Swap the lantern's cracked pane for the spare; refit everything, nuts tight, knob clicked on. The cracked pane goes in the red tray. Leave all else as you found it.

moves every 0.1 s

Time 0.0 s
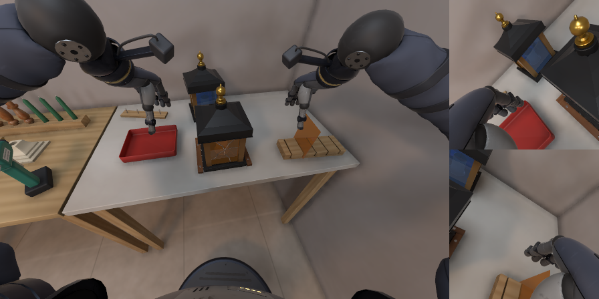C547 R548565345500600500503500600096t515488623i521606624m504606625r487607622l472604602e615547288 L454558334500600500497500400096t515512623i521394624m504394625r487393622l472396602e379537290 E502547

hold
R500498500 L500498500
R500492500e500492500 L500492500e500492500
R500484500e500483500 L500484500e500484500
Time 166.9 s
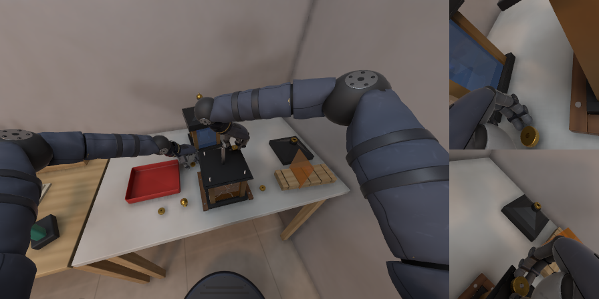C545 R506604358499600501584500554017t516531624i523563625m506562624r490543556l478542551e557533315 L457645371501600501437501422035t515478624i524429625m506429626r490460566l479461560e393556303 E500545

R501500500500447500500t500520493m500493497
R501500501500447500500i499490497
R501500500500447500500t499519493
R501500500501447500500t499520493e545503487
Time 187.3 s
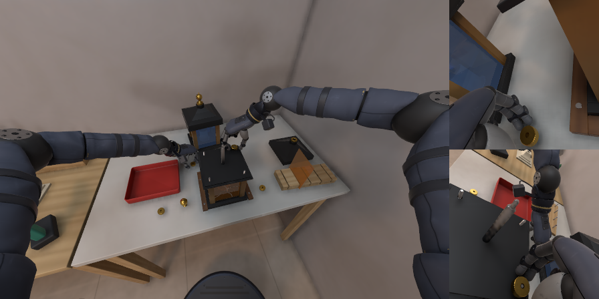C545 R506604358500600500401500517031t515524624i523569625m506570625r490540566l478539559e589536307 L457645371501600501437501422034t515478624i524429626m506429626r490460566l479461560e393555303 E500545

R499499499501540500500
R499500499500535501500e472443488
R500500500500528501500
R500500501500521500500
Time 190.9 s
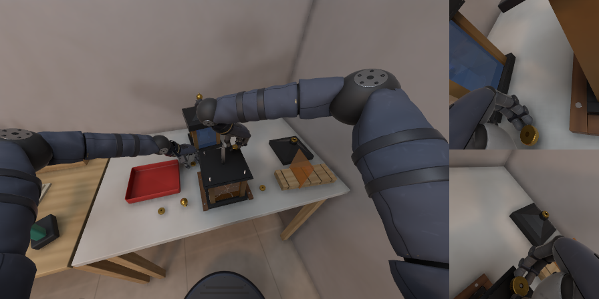C545 R506603358500600500577500564018t514530624i524564625m506563624r490541557l479540552e560532314 L457645371501600501437502422033t515477625i524429626m506429626r490460566l479461560e394555303 E500545

R501500501500446500500t501509498l500501499 Lt500501500
R500500501501446500500t502515496i499494499m500496499r499502500l500501500 Lt500501499
R500501501501446501500t502523492i498489497m500492497e548502487
R500501500500447501500t502522492i499490497r499501500
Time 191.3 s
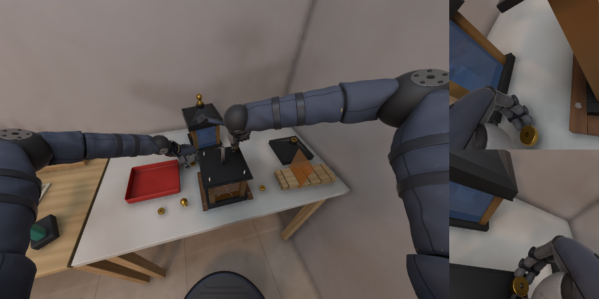C545 R506603358500600500510500600018t515530624i524564625m506563624r490543557l478542551e579532310 L457645371501600501437501422034t515478624i524429626m506429626r490460566l479461560e393556303 E500545

R500501500500449500500t502521493
R500501500501451500500t502519494e532508487
R499500500501456501500i498491497
R499500500500461501500t502517495m500494498l500500499
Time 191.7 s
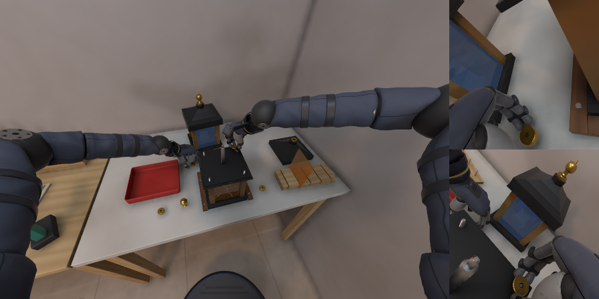C545 R506603358500600500444500583017t515531624i524564625m506563624r489543557l478542551e592535305 L457645371501600501437501422034t515478624i524429626m506429626r490460566l479461560e393556303 E500545

R499500500500465501500t502516496i498492498 Lt500499501
R499500500500466501500e505516501
R499500500501465500500t502515495i499493498m500495498
R499501499501465500500t501512496i499494498m500496499
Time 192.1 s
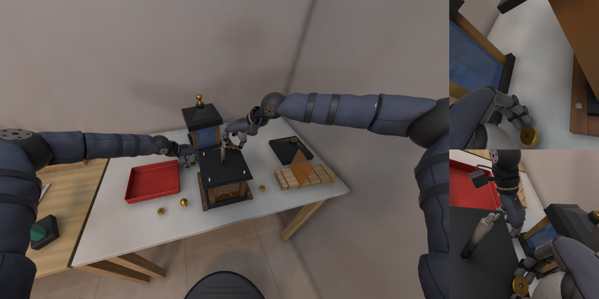C545 R506603358500600500410500544018t515530624i523564625m506563624r489543556l478542551e594542305 L457645371501600501437501422034t515478625i524429626m506429626r490460566l479461560e393555303 E500545

R500501500500462500500t501509498i499496499m500498500e490525509
R499501500500457500500t501509498 Lt500499500
R499501499500452500500t502513496i499493498m500495498
R499501499500449499500e460516517
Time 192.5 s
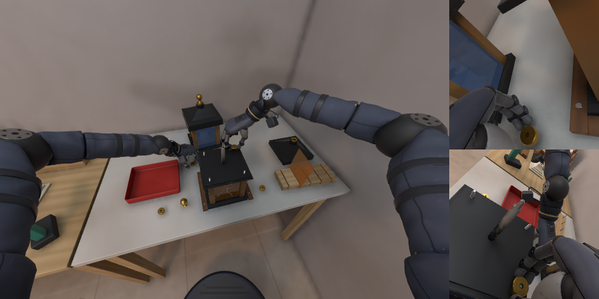C545 R506603358499600500401499485019t515530624i523564625m506563625r489543556l478542551e587552310 L457645371501600501437501422034t515478625i524429626m506429626r490460566l479461560e393555303 E500545

R499501499500447499500t501511497i499494499m500496499
R500501499501446499500t502512497m500496499e443502517
R500501499501446499500t502515496i499493498m500495498 Lt500499499
R500501499501447498500t502514496i499494498m500496498
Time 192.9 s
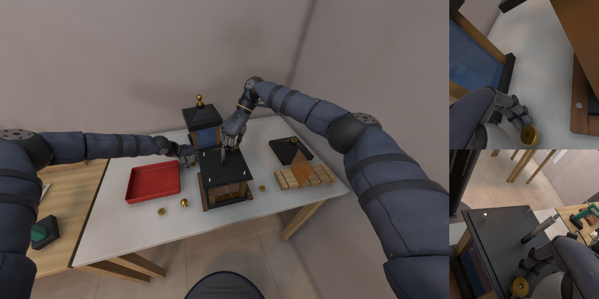C545 R506604358498600501440500420018t515530624i523564626m506563625r489543556l478542551e564555317 L457645371501600501437501422034t515478625i524429626m506429626r490460566l479461560e393556303 E500545

R500501499500453498500t501512497i500495498m500497499
R500501499500462498500t501511498i500496499m500498500e453493499 Le500501501
R500501499500469498500t501512497e462484496
R501501500501472498500i499496499e467479495
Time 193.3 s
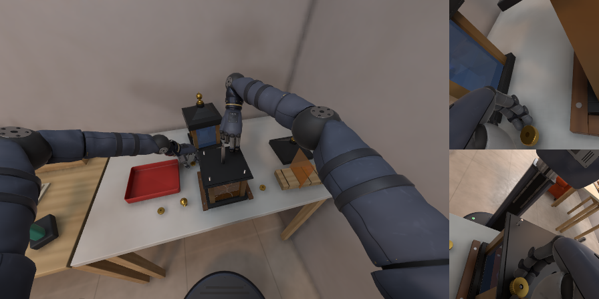C545 R506603357498600500494500400019t515529625i524563625m506562625r489543556l478542551e544550317 L457644371501600501437501422034t515478624i524429626m506429626r490460566l479461560e394554303 E500545

R501500500501480498500t500506498i499498499m500499499 Le498503498
R501500500501491498500t500499500i500500499m500500499e488492498 Lt500500501
Rt500498500i500501500m500502500
R501500501501499499500t500498500i500503500m500503500
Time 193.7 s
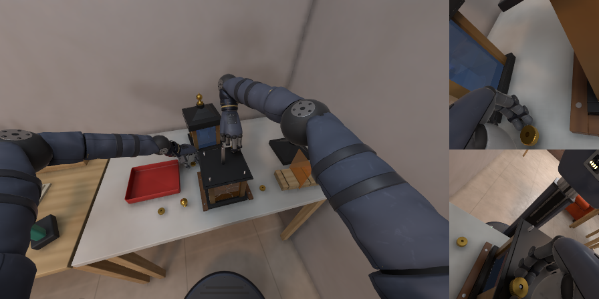C545 R506603357499600500512500401021t515527625i524564625m506563624r489543556l478542551e538547316 L457645371501600501437502422033t515477625i524429626m506429626r490460566l479461560e393556303 E500545

R501500500t500497500i500504500m500504500 Lt500502500
Rt500496500i500504500m500504500
Rt500497500m500504501r500498502l500499501
Rt500499500i500502501r500499504l501498505
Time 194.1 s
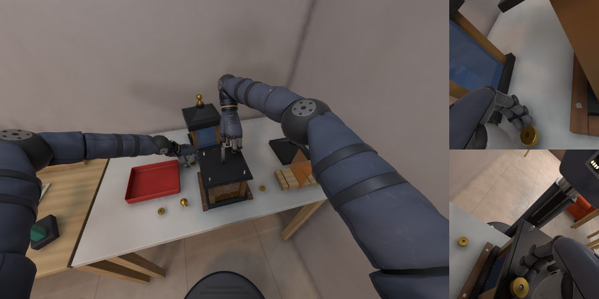C545 R506603357499600501513501401030t515523625i524568625m506568625r490542557l478541551e538546316 L457645371501600501437501422033t515477624i524429626m506429626r490460566l479461560e393556303 E500545

R501500500500514500500l501499504
R501500500500535500500m500501500r500499507l500500504e534505506
R501500501500549500500l501499504 Lt499502500
R502499501500553501500l501499504 Lt499503500
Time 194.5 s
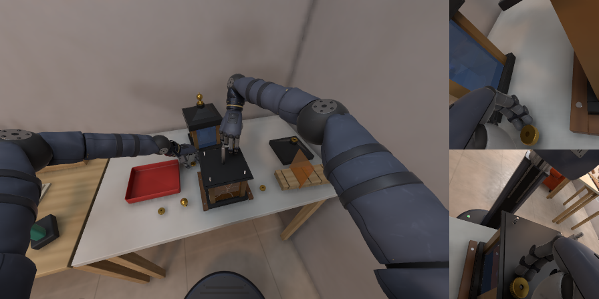C545 R506603358500600501471501404031t515523625i524570626m506569625r490540564l478540556e551547317 L457645371501600501437502422033t515477624i524429626m506429626r490460566l479461560e393556303 E500545

R501499500500554501500r500500502e567499495
R500498499499554501500l500500502
R500498500500554501500
R500498500500554502500e553483482
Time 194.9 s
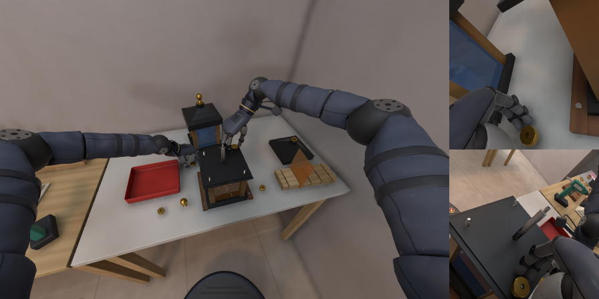C545 R506603358501600500412501453031t515523625i524569626m506569625r490540566l478539559e576545313 L457644371501600501437501422034t515478624i524429626m506429626r490460566l479461560e393556303 E500545

R500500499500553502500
R500500499500552501500
R500500499500548501500e515461483
R499499500501542501500 Lt500500501
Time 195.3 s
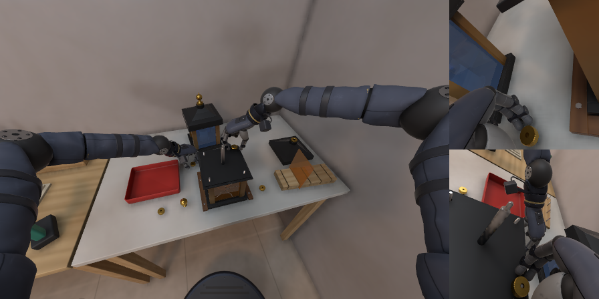C545 R506604358500600500403500526031t515523625i524569626m506570625r490540566l478539560e589533306 L457645371501600501437501422035t514479624i524429626m506429626r490460566l479461560e393556303 E500545

R498499500501538500500e476439486
R499500499500532500500
R500499500500524501500 Lt501500500
R501500500500519500500e463465490
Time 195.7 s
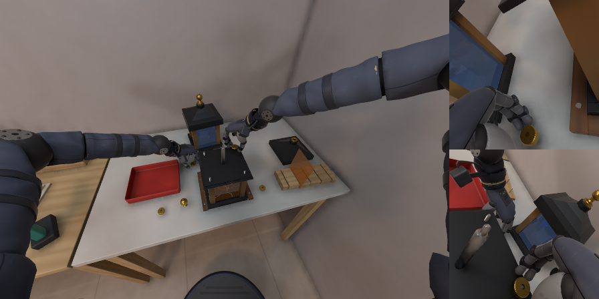C545 R506603357500600500423500564031t515523625i524569626m506570625r490540566l478539560e577511301 L457645371501600501437501422034t515478625i524429626m506429626r490460566l479461560e393556303 E500545

R502500500500518500500e473478493
R501500500500518500500e484488496
R500500500499518500500e490494498
R499500500499522500500e496501501
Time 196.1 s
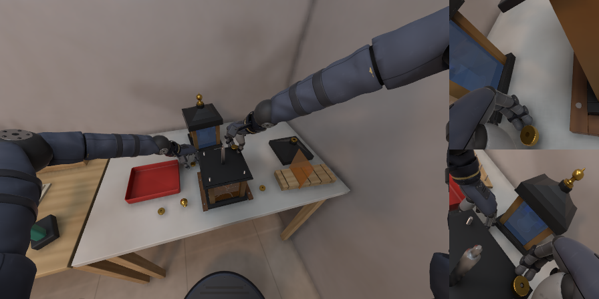C545 R507603357500600500445500583031t515523625i524569626m506570625r490540566l478539560e569504299 L457645371501600501437501422034t515478625i524429626m506429626r490460566l479461560e393556303 E500545

R499500501500531500500e505512507
R499500501501540500500e507521514 Lt501500500
R500500501500547500500e501529519
R500500501500551500500e490532522
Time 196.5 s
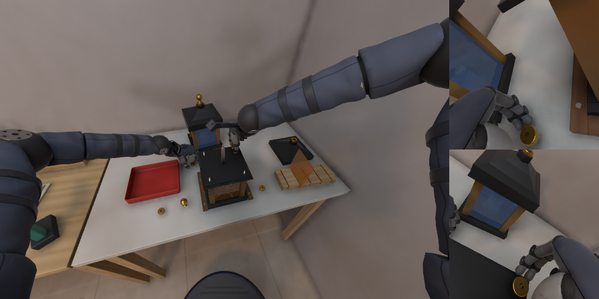C545 R506603358500600501496499600031t515523625i524569626m506570625r490540566l478539560e570512304 L457645371501600501437501422034t515478625i524429626m506429626r490460566l479461560e393556303 E500545

R499501500500553500500e482537523
R499501500500553500500e478542523
R500502499499554500500 Lt500499500
R500501499498554500500
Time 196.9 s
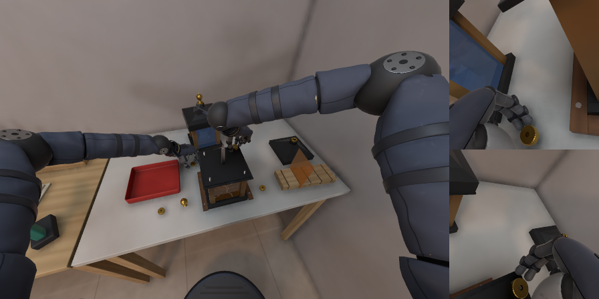C545 R507603358499600502560499580031t515523625i524569626m506570625r490540566l478539560e561527312 L457645371501600501437501422034t515478625i524429626m506429626r490460566l479461560e393556303 E500545

R499501499498553500500e460516507
R499501499499553500500t500504500i500496500m500497500
R499500500500553500500t500506500i500494500m500495500e470528506 Lt500499499
R499500500500551501500e479536506
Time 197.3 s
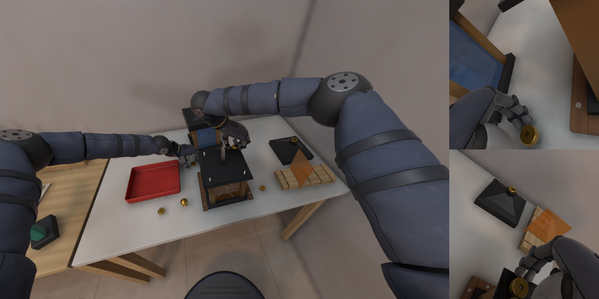C545 R506603358500600501600500504025t515526625i524566626m506567625r490540566l478539560e547536315 L457645371501600501437501422034t515478624i524429626m506429626r490460566l479461560e393556303 E500545

R501502500499533500500t500504499i500497499m500498500
R501502499499513500500t501517495i499491497m500493497r500500498l501500498
Rt503528490i498486495m499488495r500500497
Rt504531487i498485495m499487494l501500497
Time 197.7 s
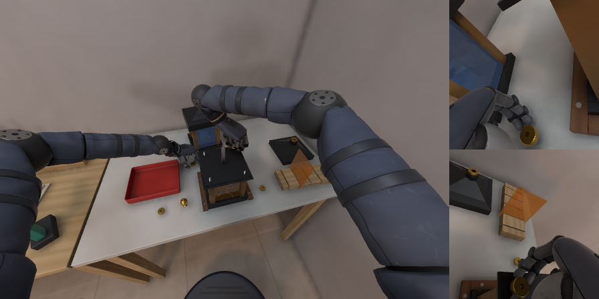C545 R506603357500600500597501474018t514530624i524563625m506563624r490540564l479539558e543542316 L457645371501600501437502422034t515478624i524429626m506429626r490460566l479461560e393556303 E500545

R501500500500497500500t504529488m499489495r500500497l501500497 Li499500499
R501499500500480500500t504526490i497487496m500491496r500500497
R501499500501460500500t503522492i497489496m500492497l501500498e518475497 Lt500500501
R502500500501449500500t502518494i498490497m500494498r500500497l500500498 Lm500500499
